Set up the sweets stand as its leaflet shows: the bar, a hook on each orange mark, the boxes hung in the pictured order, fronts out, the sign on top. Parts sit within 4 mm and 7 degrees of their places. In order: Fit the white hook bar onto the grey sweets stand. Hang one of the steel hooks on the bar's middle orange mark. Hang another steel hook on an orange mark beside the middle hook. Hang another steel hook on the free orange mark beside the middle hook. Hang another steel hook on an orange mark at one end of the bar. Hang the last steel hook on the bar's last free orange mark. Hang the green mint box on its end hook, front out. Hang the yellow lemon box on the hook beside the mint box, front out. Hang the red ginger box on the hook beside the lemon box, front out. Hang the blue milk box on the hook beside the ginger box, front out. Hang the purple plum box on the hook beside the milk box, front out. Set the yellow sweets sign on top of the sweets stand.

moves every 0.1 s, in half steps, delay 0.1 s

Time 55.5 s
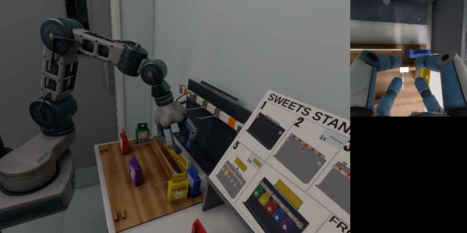C525 R515599394536593490469501405040t500471657i530500658m500529657r471500657e425514411

R485586485488504507500
R489568489490502505500e526522502
R495550492494502504500
R500536496496502502500
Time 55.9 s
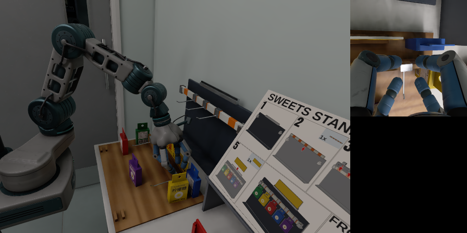C525 R512616391531593482468493406040t500471657i530500658m500529657r471500657e431518411

R504528496
R504526498
R502524498
R502514498
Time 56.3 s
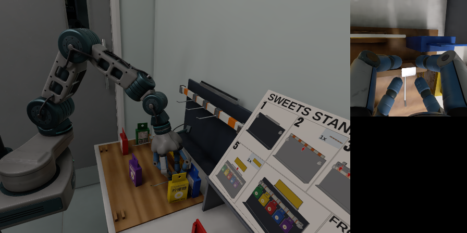C525 R513622390531593481467491406040t500471657i530500658m500529657r471500657e435520411

hold
hold
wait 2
R502502500
Rt500505500i495500500m500495500r505500500
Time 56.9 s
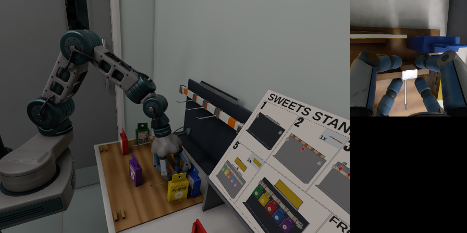C525 R513623390531593481467491406040t500471657i530500658m500529657r471500657e435520411

R502502500
Rt500505500i495500500m500495500r505500500
Rt500503499i495500498m500495498r504500498
Rt500509496i485500494m500485494r514500494
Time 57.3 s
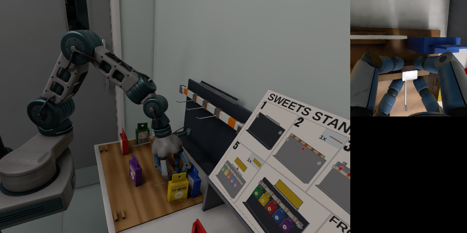C525 R513623390531593481467491406030t500476657i525500658m500524657r476500657e436520411

Rt500513494i480500491m500481491r519500491
R498500500t500513494i480500490m500481490r520500490
R493500511t500513494
R488500523m500482491r517500492
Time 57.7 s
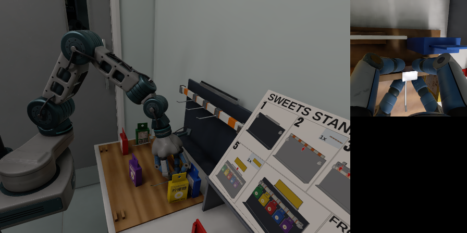C525 R513623390531593481467491406024t500478656i521500656m500521656r479500656e435520411

R486500529t500512495i482500491
R486500527t500509496i486500493m500487494r512500494
R491498517t500503499i495500498m500496498r504500498
Rt500499500i501500500m500501500r499500500
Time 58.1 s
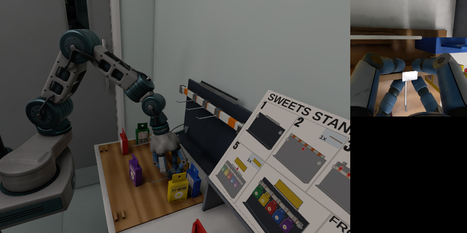C525 R511623395531593481467491406024t500478656i522500656m500521656r479500656e433520413

Rt500497500i503500500m500503500r497500500
Ri503500500
hold
Rt500499500m500501500
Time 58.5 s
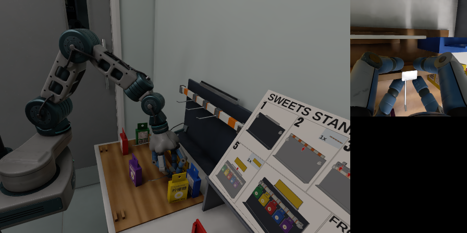C525 R510623396530593481467491406030t500475657i525500657m500524656r476500656e433520413

hold
R500500500502500502500
R502500498511500507500t500499500i502500500m500502500r498500500
R504500496523502514500m500503501r497500501
R504500494530502520500t500498501i502500501m500503501r497500501
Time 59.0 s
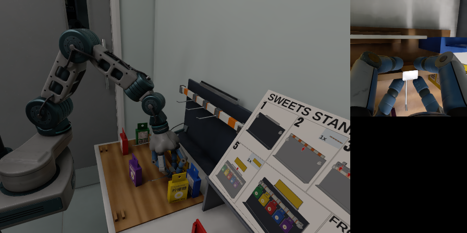C525 R510623396527595486467495406033t500473657i526500657m500525656r475500656e435520411

R504498496528500520500r497500501
R502498498519500513500m500502501
Ri501500500
Rm500501500
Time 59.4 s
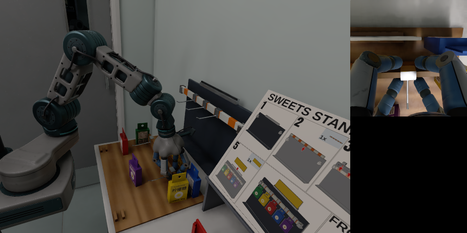C525 R511623395516599501466507406037t500472658i528500658m500528657r472500657e440520406

hold
Rt500505500i495500500m500495500r504500500
hold
Rt500505500i495500500m500495500r504500500
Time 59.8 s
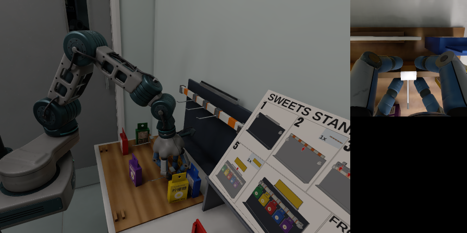C525 R511623395516599502466507406031t500475658i525500658m500525658r474500657e440520406

Rt500502499i498500499m500498499r501500499
Rt500505498i494500497m500494497r506500498
Rt500506497i492500496m500492496r507500497
Rt500505498i493500497m500494497
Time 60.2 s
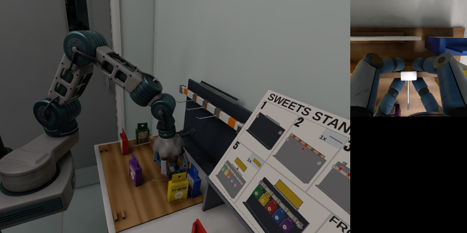C525 R511623395516599502466507406025t500478657i523500657m500522656r478500656e440520406

Rt500505497i492500497m500493497r506500497
Rt500506497i491500496m500491496r508500496
R500496498
R500484498r507500497
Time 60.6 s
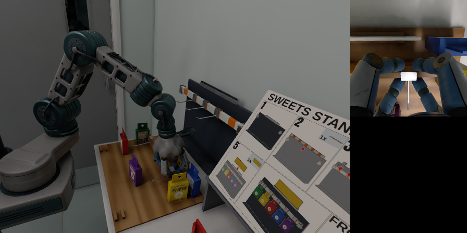C525 R511623395516599502466507406024t500478656i522500656m500521656r479500656e440520406

R500470500
R500462500
R500460500
R504454496502500496500
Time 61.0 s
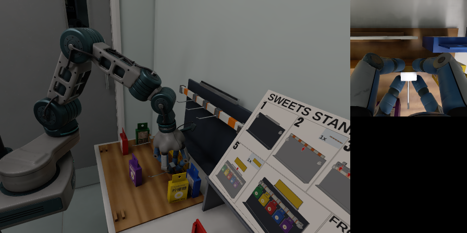C525 R511616395516599502466507406024t500478656i522500656m500521656r478500656e437518406

R507446491503500492500
R509430487507498489500
R513416485509498485500
R519408485509500483500i491500496m500491496r509500496
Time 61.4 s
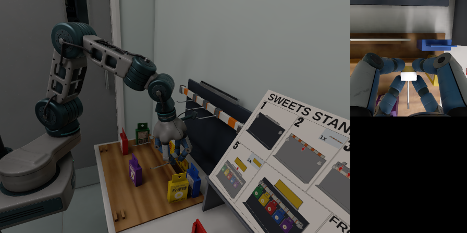C525 R513601393525597506468514406024t500478656i522500656m500521656r478500656e431514406

R527408488507500485500t500507497i489500495m500489495r510500495
R546414493507500489500t500508496i487500494m500487494r512500494
R560422500t500509496r513500494
R573432507
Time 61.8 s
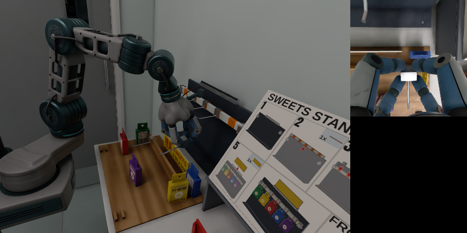C525 R522582392532594510469520407024t500478656i522500656m500521656r479500655e432513404

R579438512m500487494
R585444516500500502500
R588450518
R586460518500500504500
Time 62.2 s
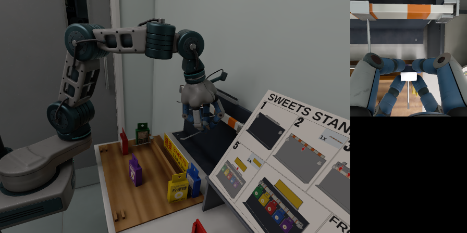C525 R539570395531595509468519407024t500478656i522500656m500521656r479500655e450516398

R577466516500500504500
R563476513500500504500
R543484511
R523492506502500502500
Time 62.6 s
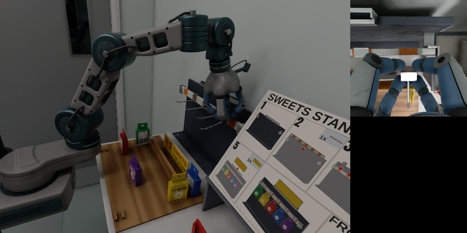C525 R552564397528596508468517407024t500478656i522500656m500521656r479500655e468520389

R506496504502500500500
R500500500t500506498i490500496m501489495r510500495
Rt500505499i492500497m501492497r508500497
R502500502
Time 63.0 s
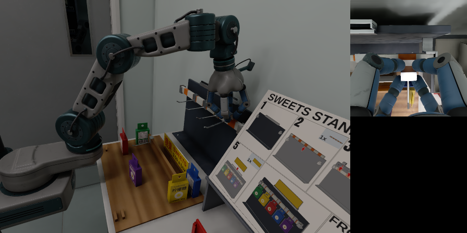C525 R553563398528596508467518407024t500478657i522500656m500521656r479500656e469520387

R513502507500500498500t500505498
R521504514498502498500m501491496
R523504516
R521502510
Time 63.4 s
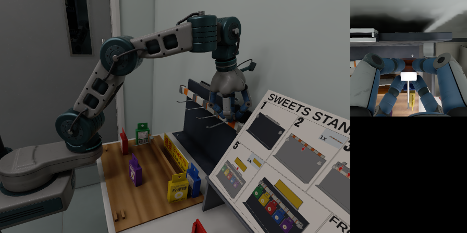C525 R557564401528596507467517407024t500478657i522500656m500521656r478500656e472522389

R518500505
R517498507
R513498507i491499496m501490495r510499495
Rt500507497i489499495m501489495r512499494
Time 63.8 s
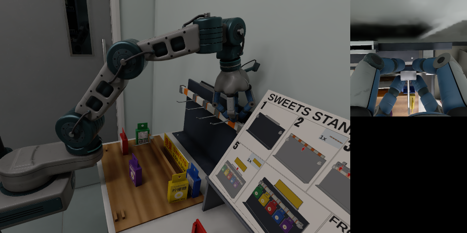C525 R559564401528596507467516407024t500478657i522500657m500521656r478500656e476523387

Rt500508496i487499494m501487494r514499493
Rm501487494
Rt500508496i487499494m501487494
R506502504502500496500i487499494m501487494
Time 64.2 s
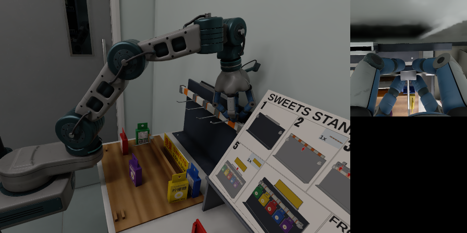C525 R559564401528596507466516407024t500478657i522500657m500521656r478500655e476523387

R506506504
R504510504
R506514504502498496500
R504516504
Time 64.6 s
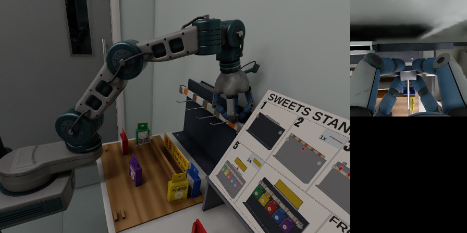C525 R559566401529595508467517407024t500478656i522500657m500521656r478500655e474524390

R502518504502500496500
R502520502
R502518502
R502512502
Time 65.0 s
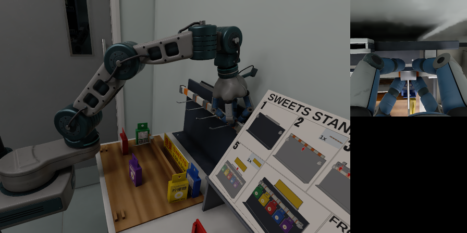C525 R559570401530595508467518407024t500478656i522500657m500521656r478500655e472525394

R502504500500500498500t500506498i490499496m501490496r510499496
Rt500502500i496500499m500497499r503500499
R502500500t500499500i501500500m500501500r499500500
Rt500497500i503500500m500503500r497500500
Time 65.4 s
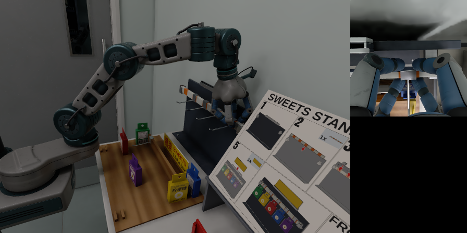C525 R559570401531595508467519407026t500477657i523500657m500522656r477500655e472525394

Rt500496499i504500499m500505500r496500500
hold
Rm500502500r498500500
Rt500499500r501500500
hold
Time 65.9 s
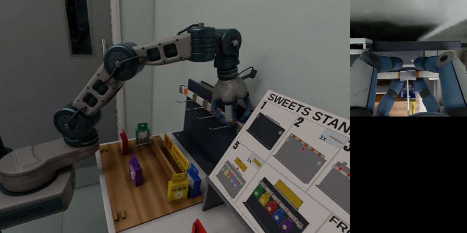C525 R559570401531595508467519407034t500473656i527500656m500526656r474500655e471526394

R498498500
R496482500
R492466499t500497501i504500501m500503501r498500501
R482466501502500500500t500496501m500504501r496500501
R469474510506500500500i504500501m500504501r495500502
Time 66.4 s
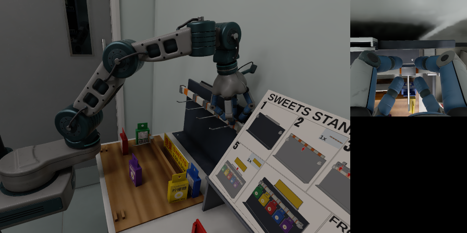C525 R557565401531595508467519407038t500471657i529500657m500528657r473500656e470522392

R448486528510498497500r496500501
R429500541514498497500t500499500m500502500r497500501
R416506552518500499500
R412508557518500499500m500501500
